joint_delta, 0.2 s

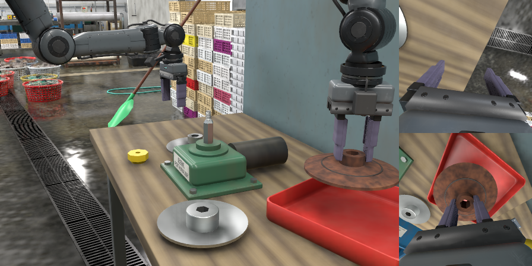R joints 87 56 -119 71 -59 8 -123, 499 -496 133, 0 0 -100, 77 -64 0, 38. L joints 19 -1 3 78 -15 -97 12, 539 241 80, 0 0 -100, 0 100 0, 94. Torso joints 542. Camera -78 -931 380, 50 81 -30, 85 -52 0

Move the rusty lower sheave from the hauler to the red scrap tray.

R457470496432535521480490 L502499499497501502500500
